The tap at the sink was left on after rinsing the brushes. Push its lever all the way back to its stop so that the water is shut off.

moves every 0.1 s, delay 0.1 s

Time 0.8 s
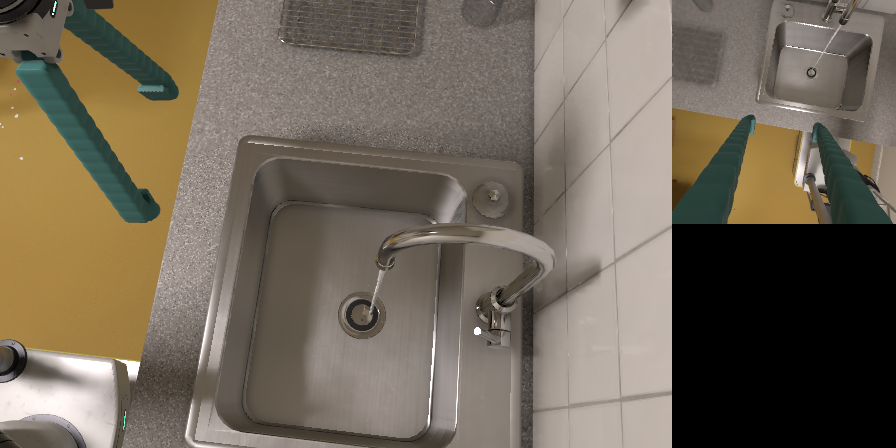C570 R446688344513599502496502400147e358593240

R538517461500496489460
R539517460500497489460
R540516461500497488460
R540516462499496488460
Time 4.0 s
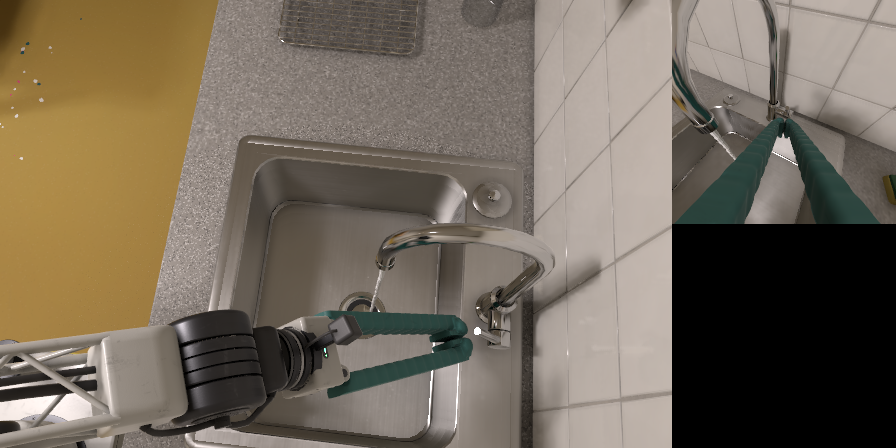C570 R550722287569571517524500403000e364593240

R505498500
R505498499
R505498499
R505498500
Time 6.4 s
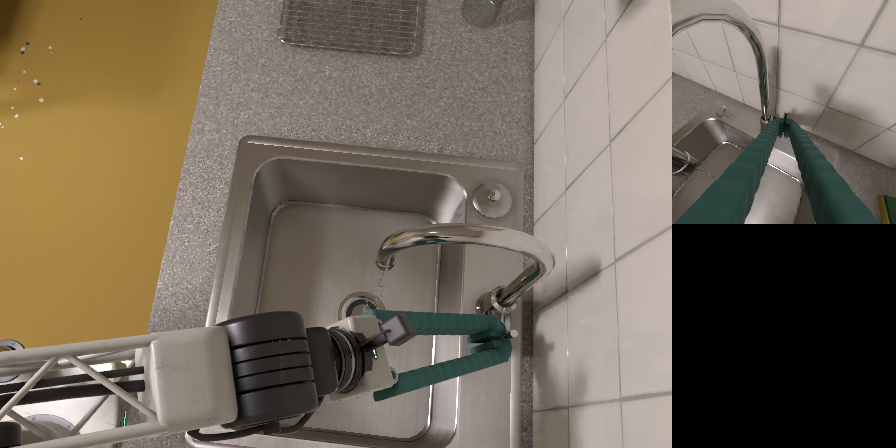C570 R562716286568571517524500403000e373594242

R507497500
R507497500
R500500500500500500500
R500499501
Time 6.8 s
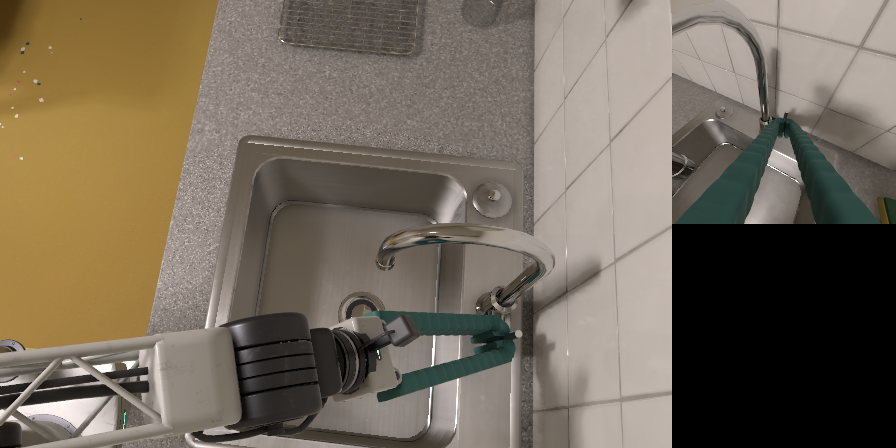C570 R563715286568571517524500403000e374594242

hold
hold
R501499500
hold
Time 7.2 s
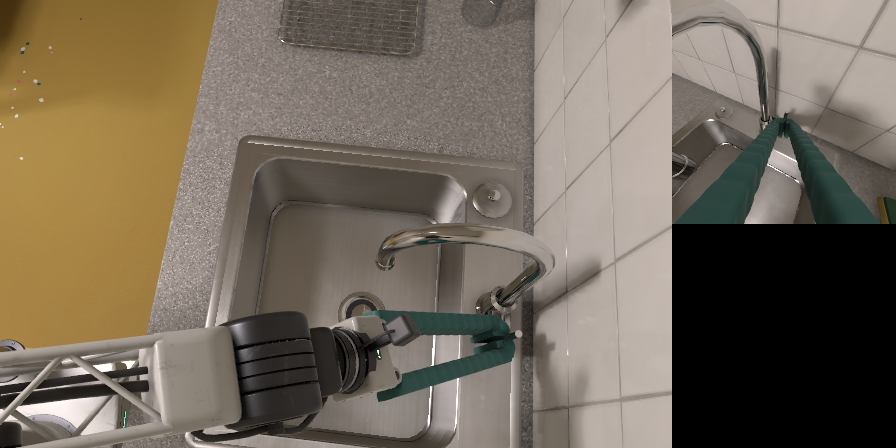C570 R563715286568571517524500403000e373594242

R500499500500500499540
R493497498500501499540
R484495496500501499540
R473493492500500500540
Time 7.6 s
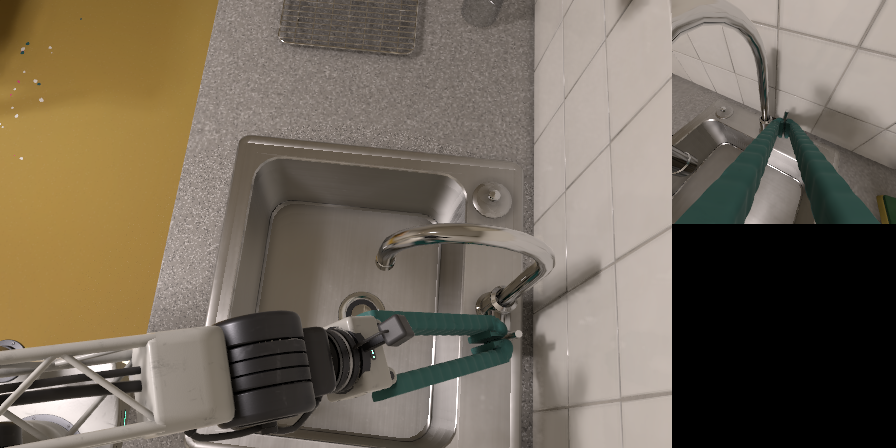C570 R561714285569571517524500403002e372594242

R465492489500500501540
R459487486500500501540
R456485484500500501540
R454483482500500501540
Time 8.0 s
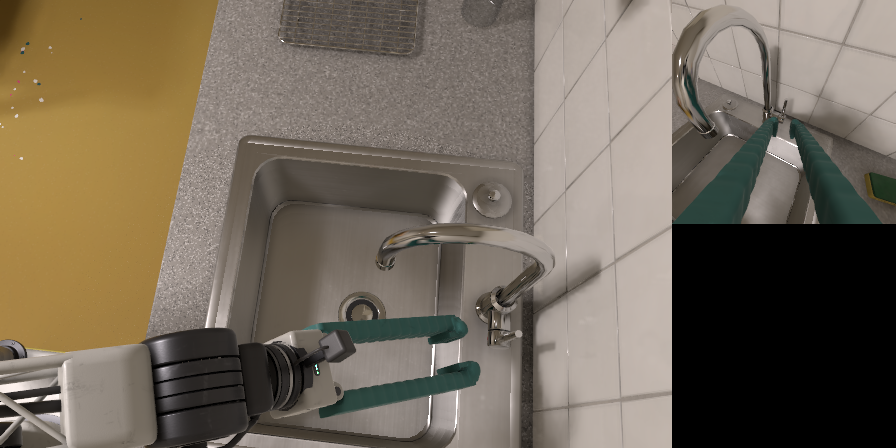C570 R546710281569570517524500403036e357593238

R454481482500500501540
R455480481499500501540
R457479481499500501540
R460481482499500502540
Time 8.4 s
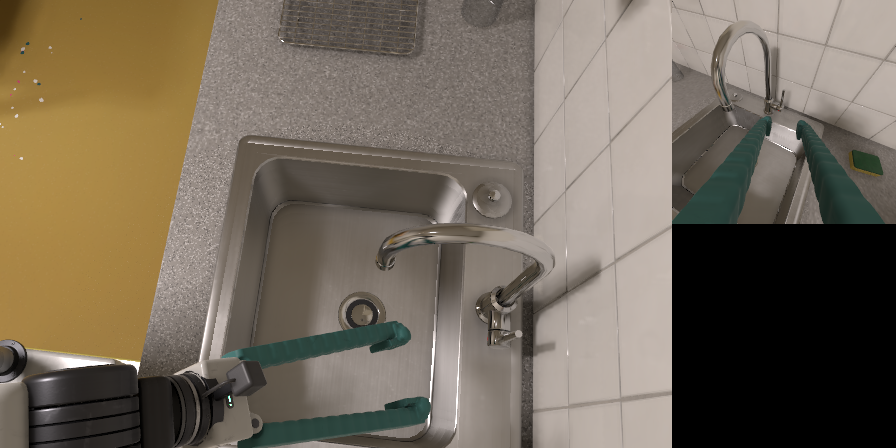C570 R526702273570570517524500403072e333595234

R465482483500500502540
R472484486500500501540
R477487489499500501540
R484491492499501501540
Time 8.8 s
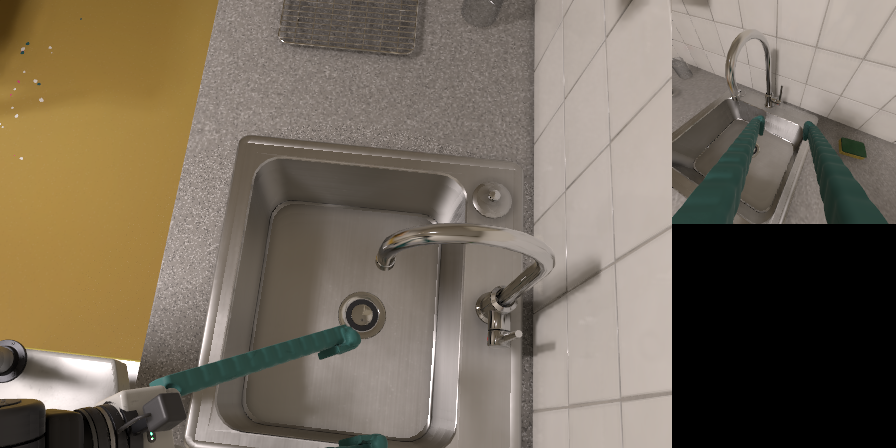C570 R512695266569570518524500403108e314598234

R489494494499501501540
R495497497500500501540
R499499499500500501540
R500500500500500500540
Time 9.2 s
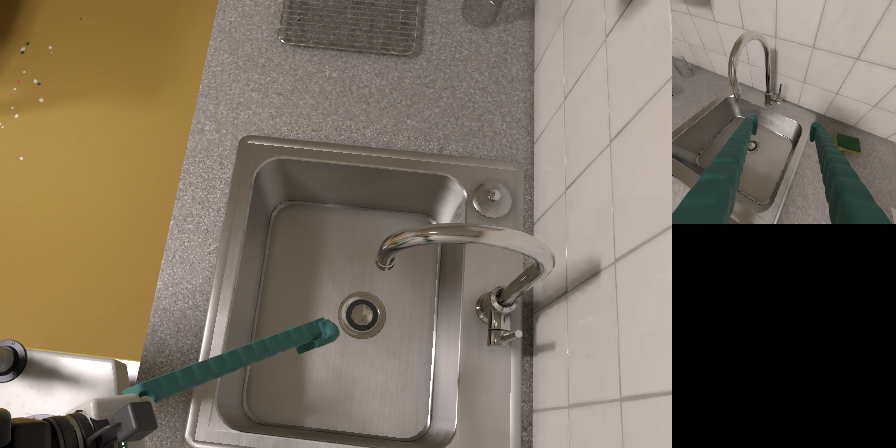C570 R508693264569570517524500403144e309600234

R500500500500500500540
R500500500500500500533
hold
hold
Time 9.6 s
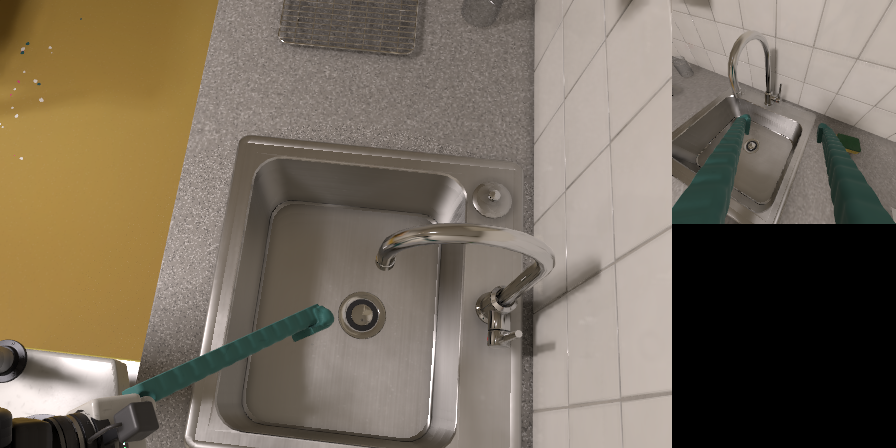C570 R508693264569571517524500403180e309600234

hold
hold
hold
hold
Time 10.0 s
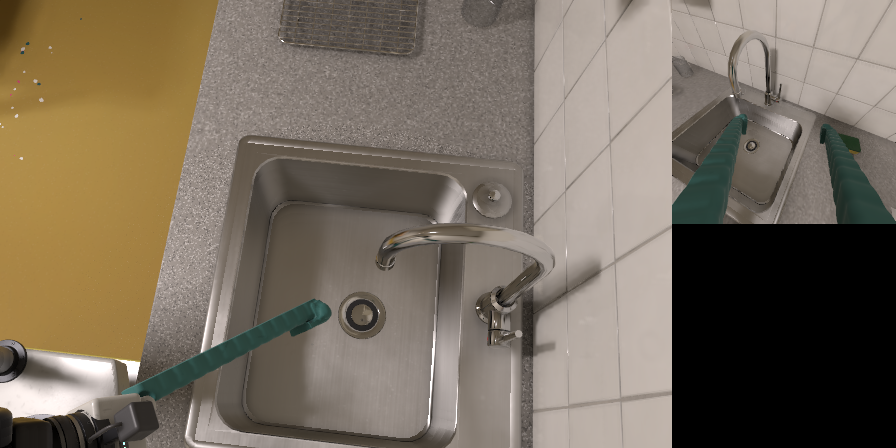C570 R508693264569571517524500403190e309600234

hold
hold
hold
hold
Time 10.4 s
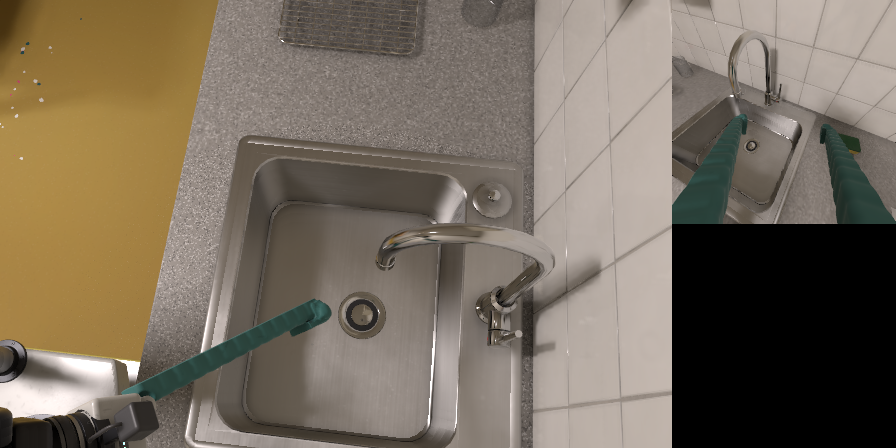C570 R508693264569571517524500403190e309600234

hold
hold
hold
hold
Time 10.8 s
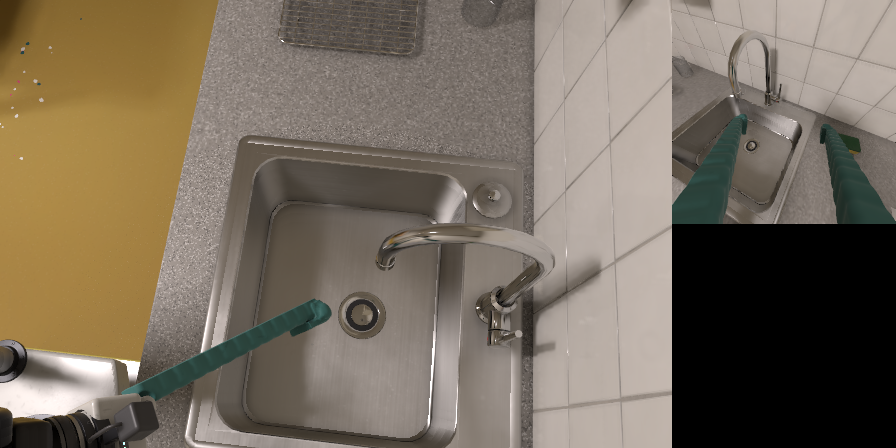C570 R508693264569571517524500403190e309600234

hold
hold
hold
hold
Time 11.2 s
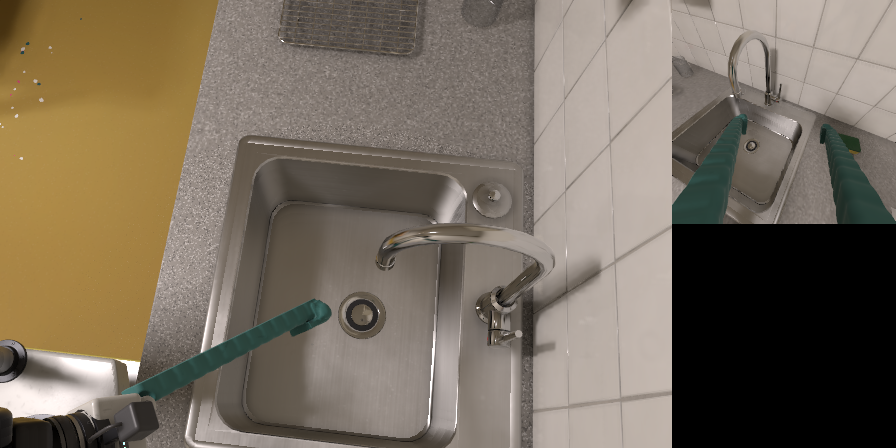C570 R508693264569571517524500403190e309600234

done
